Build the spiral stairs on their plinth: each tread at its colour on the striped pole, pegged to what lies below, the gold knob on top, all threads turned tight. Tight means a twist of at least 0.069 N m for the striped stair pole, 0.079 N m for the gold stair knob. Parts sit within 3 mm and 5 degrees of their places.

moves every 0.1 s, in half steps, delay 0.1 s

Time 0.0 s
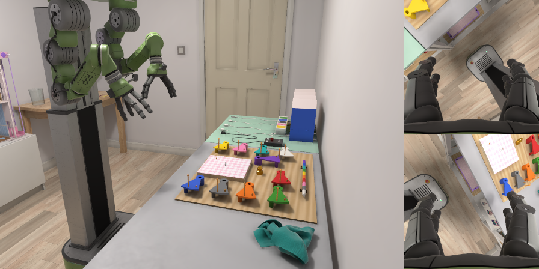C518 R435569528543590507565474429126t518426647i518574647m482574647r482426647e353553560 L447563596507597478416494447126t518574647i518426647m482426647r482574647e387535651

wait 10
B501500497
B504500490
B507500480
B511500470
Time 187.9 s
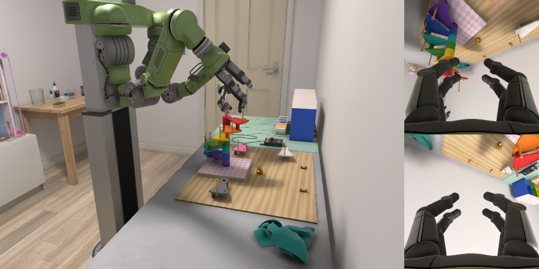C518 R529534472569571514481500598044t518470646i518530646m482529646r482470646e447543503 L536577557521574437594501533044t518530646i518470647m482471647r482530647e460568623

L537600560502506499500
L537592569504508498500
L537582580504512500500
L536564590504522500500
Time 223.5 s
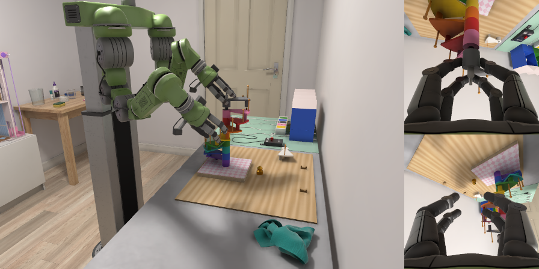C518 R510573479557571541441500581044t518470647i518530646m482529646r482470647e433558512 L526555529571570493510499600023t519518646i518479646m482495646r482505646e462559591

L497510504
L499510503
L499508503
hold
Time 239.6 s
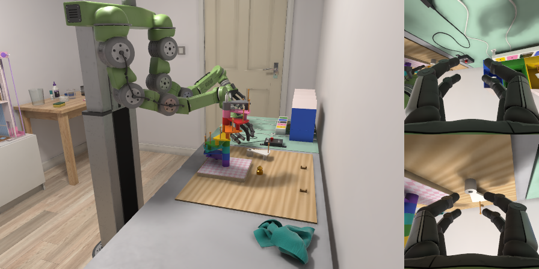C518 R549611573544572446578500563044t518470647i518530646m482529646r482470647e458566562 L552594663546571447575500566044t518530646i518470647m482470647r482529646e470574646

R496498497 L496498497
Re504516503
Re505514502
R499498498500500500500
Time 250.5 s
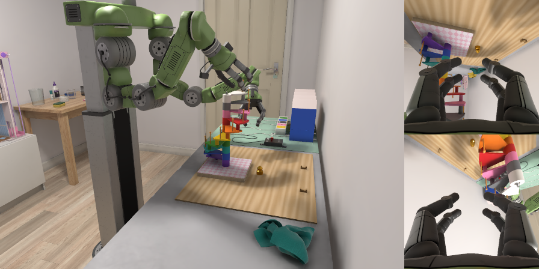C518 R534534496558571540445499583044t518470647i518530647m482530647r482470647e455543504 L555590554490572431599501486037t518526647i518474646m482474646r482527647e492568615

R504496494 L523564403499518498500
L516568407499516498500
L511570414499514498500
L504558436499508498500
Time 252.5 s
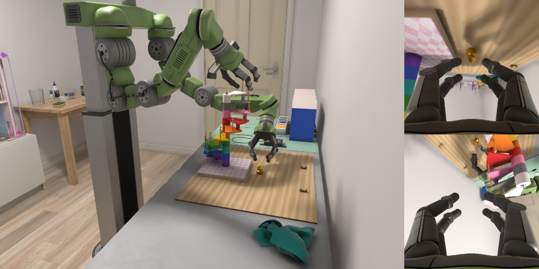C518 R536534495557571541441500581044t518470647i518530647m482530647r482470647e456543503 L558617522477572434594501467037t518526647i518474646m482474646r482527647e504564599

L487532469
L488526477
L490518485
L494508492
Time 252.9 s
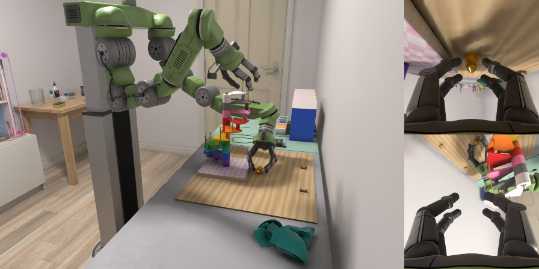C518 R536534494557571541441500581044t518470647i518530647m482530647r482470647e456543503 L556623516476572434594501467036t518526647i518474646m482474646r482527647e505564595

L496504500
hold
Lt500497500i500501501m500503500r500497500
Lt500495500i500504501m500505500r500494500
Lt500495500
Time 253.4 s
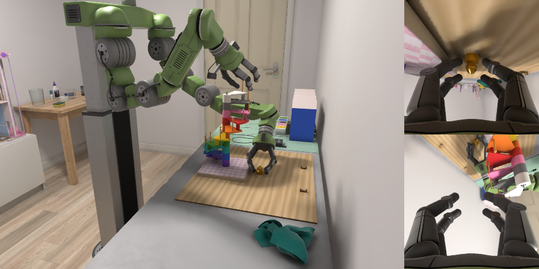C518 R536534495557571541441500581044t518470647i518530647m482530647r482470647e456543503 L556623515476572434594501467032t518525647i518477646m482475646r482525647e505563595

Lt500495500i500505500m500505500r500494500
Lt500495500i500506500m500505500r500494500
Lt500495500i500506500m500505500r500494500
Lt500500499i500501500m500505500r500494500
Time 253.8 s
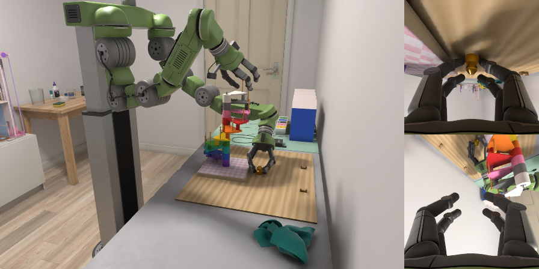C518 R536534495557571541441500581044t518470647i518530647m482530647r482470647e456543503 L555623516476572434594501467023t518520647i518480647m482481646r482518647e505564595

Lt500501500m500505500r500494500
Lm500505500r500494500
Li500501499m500505500r500494500
Lm500505500r500494499
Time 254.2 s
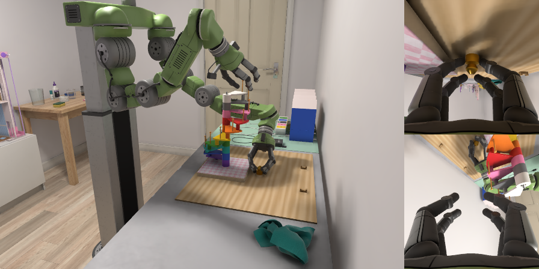C518 R536534495557571541441500581044t518470647i518530647m482530647r482470647e456543503 L555623516476572434594501467025t518521647i518480647m482486647r482511647e505564595

Lm500505500r500494499
Lm500505500r500495500
Lm500505500
Lt500498499i500502499m500502499r500499499
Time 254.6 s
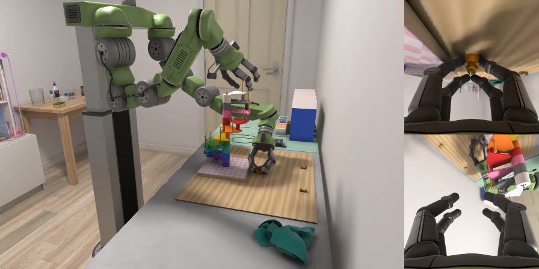C518 R536534495557571541441500581044t518470647i518530647m482530647r482470647e456543503 L555623516477572434594501467024t518520647i518480647m482491647r482506647e504564595

Lt500493498i500510497m500508496r500492496
Lt500487496i500517494m500515492r500485492
Lt500487496i500517494m500516492r500484492
Lt500492497i500510496m500510495r500491495
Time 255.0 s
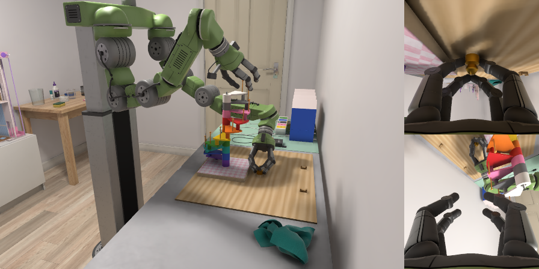C518 R536534495557571541441500581044t518470647i518530647m482530647r482470647e456543503 L555624516477572434594501467020t518518646i518482646m482493646r482504646e504564595

Lt500495498i500508498m500507497r500493497
hold
hold
L498478501
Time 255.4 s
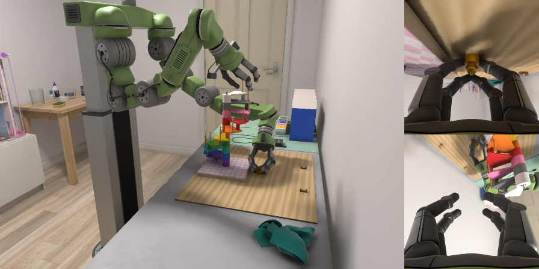C518 R536534495557571541441500581044t518470647i518530647m482530647r482470647e456543503 L555624516476572434594501467021t518519646i518482646m482493646r482505646e504564595

L497456504
L493440513500496500500
L483432524500494500500t500493498i500510497m500509496r500491496
L469432545500492500500t500492497i500512496m500511495r500489495
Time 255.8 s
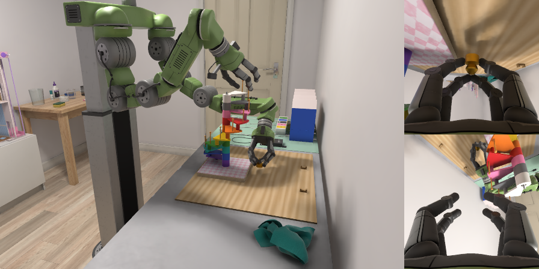C518 R536534494557571542441500581044t518470647i518530647m482530647r482470647e456543503 L554612518479572434595500470021t518519646i518482647m482493646r482505646e500566598

L459438565498492501500t500491497i500514495m500512494r500487494
L448444580498494501500t500489496i500516494m500514493r500486492
L443448587498496501500t500488496i500517493m500516492r500484492
L437450589499496503500t500487495i500519492m500518491r500482490
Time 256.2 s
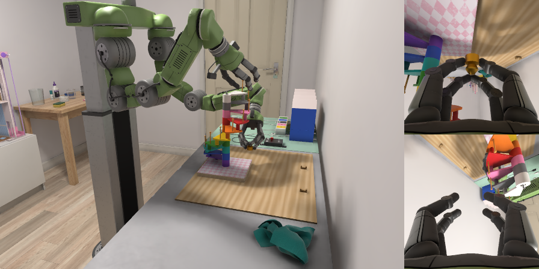C518 R536534495557571542441500581044t518470647i518530647m482530647r482470647e456543503 L544600534483572432597499476020t518518646i518482646m482493646r482504646e487573609

L436450588499496503500
L436446583501498502500
L437442576501498502500
L438430560499498503500
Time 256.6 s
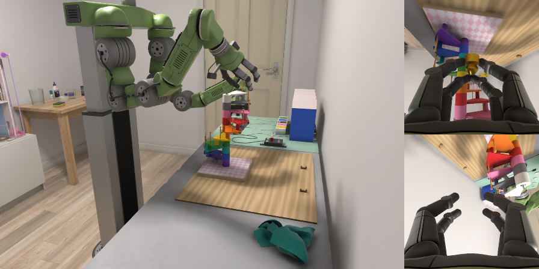C518 R536534495557571542441500581044t518470647i518530647m482530647r482470647e456543503 L530588552486572431598500480019t518518646i518483646m482493646r482504646e473574619

L439418539499498503500
L444412508501494502500e476472505
L447412479501490502500e487476496
L446420453501484502500e487482488
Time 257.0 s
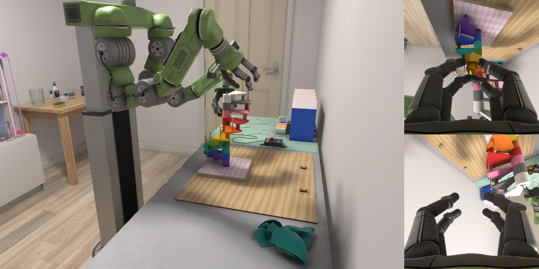C518 R536534495557571541441500581044t518470647i518530647m482530647r482470647e456543503 L519570554490571431599500486019t518518646i518483646m482493646r482504646e466569621

L444432436498476501500e486490485
R498500501 L439444427498470501500
L439452427498466501500
L450466440498470501500
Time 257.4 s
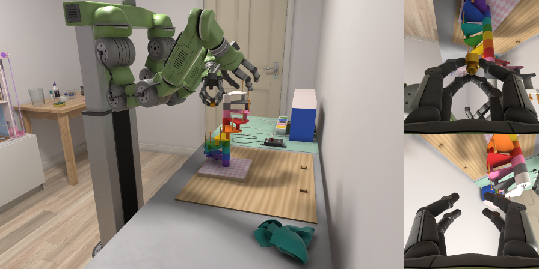C518 R536534495557571541441500581044t518470647i518530647m482530647r482470647e456543503 L507557539505572430600500508019t518518646i518483646m482493646r482504646e462568617

L463478456497476499500
L480488478497486499500t501489496i499515494m500515493r500485492
Lt501493498i499509497m500509496r500491496
Lt500495498i499507498m500507497r500493497
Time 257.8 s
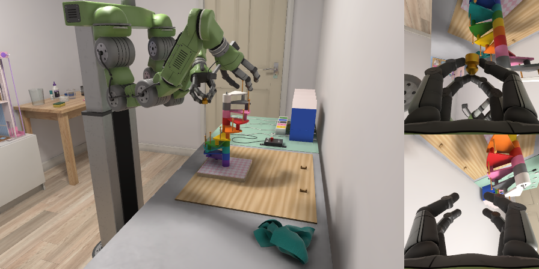C518 R536534494557571541441500581044t518470647i518530647m482530647r482470647e456543503 L502554533514571431598500520020t519518646i518482646m482493646r482504646e460568615

hold
hold
hold
hold
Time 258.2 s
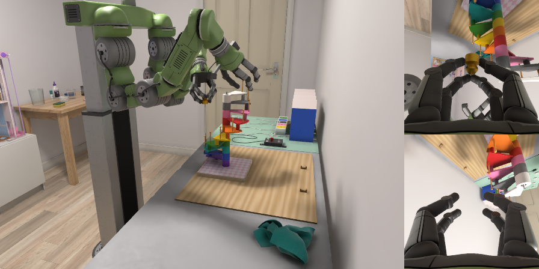C518 R536534495557571541441500581044t518470647i518530647m482530647r482470647e456543503 L502554533514571430598500519021t518519646i518482646m482493646r482504646e460568615

L496500502
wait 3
R498496501e502496499 L499496503e503498496
R498486501e502488499 L499486503e503488496
R497472504e502476499 L499474503e504476498
